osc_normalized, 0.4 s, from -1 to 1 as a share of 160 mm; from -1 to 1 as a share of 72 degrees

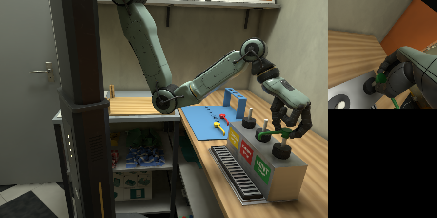R 356 -497 228, 2 -4 -100, 15 -99 5, 24, tips 19 35 149, 31 78 149, 9 79 149, -14 52 68. Base. Camera -309 -800 533, 53 77 -37, 83 -56 3

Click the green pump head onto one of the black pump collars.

[0.003, -0.005, 0.078, 0.000, 0.000, 0.000, 0.84, -0.004, -0.055, 0.026, 0.007, 0.026, 0.010, -0.001, 0.030, 0.015, 0.000, 0.000, 0.000, 0.000, 0.000, 0.000]
